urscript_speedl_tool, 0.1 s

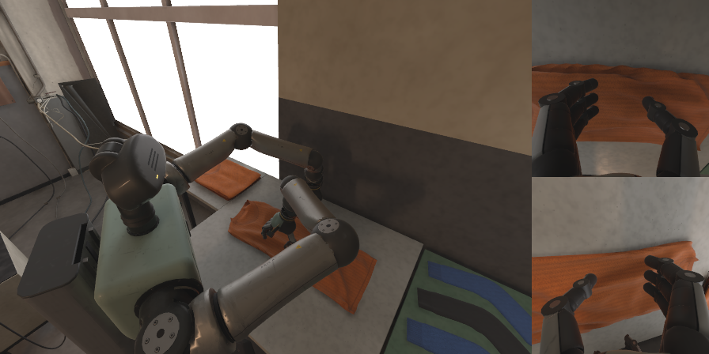R 16 787 655, -25 96 11, -78 -26 57, 69, tips 0 -44 145, 23 43 147, 0 43 147, -23 42 147. L 174 813 822, 1 100 0, 79 -1 -61, 65, tips 0 42 145, 23 -40 147, 0 -41 147, -23 -40 147. Base. Camera 924, -2 59 81, 100 4 0

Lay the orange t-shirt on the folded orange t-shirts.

speedl(in_tool([-0.006, -0.034, -0.003, 0.44, 0.02, 0.08]), a=5) # right
rq_move(113) # right
set_thumb([0.000, 0.000, 0.000]) # right
set_index([0.000, 0.000, 0.000]) # right
set_middle([0.000, 0.000, 0.000]) # right
set_ring([0.000, 0.000, 0.000]) # right
speedl(in_tool([0.000, 0.000, 0.000, 0.00, 0.00, 0.00]), a=5) # left
rq_move(125) # left
set_thumb([0.000, 0.000, 0.000]) # left
set_index([0.000, 0.000, 0.000]) # left
set_middle([0.000, 0.000, 0.000]) # left
set_ring([0.000, 0.000, 0.000]) # left
set_base([0.000, 0.000, 0.00])
